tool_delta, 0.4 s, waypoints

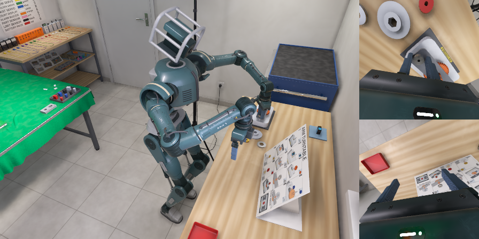R 225 726 729, 0 100 0, 51 0 86, 110. L 491 951 1248, 0 100 1, -14 -1 99, 33. Base. Camera 1037, -2 61 79, 100 3 0

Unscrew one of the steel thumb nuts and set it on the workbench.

R500500499 L499500499499501609500 B500500500
